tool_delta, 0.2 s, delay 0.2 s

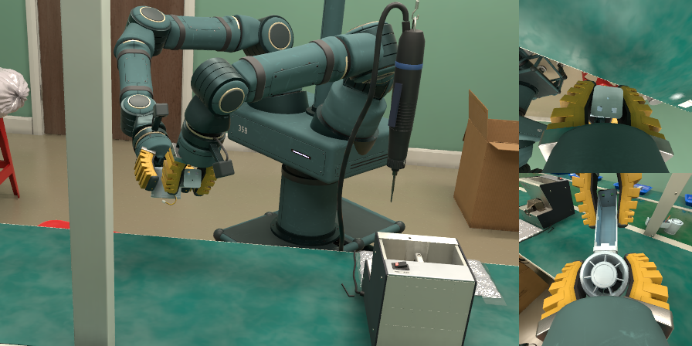R -129 490 1127, 42 33 -85, -84 -22 -50, 51. L -93 460 1052, -26 94 22, -91 -16 -38, 27. Camera 615, 3 38 93, 100 -7 0

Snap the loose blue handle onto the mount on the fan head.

R501500501500500500490 L501500499500500500478
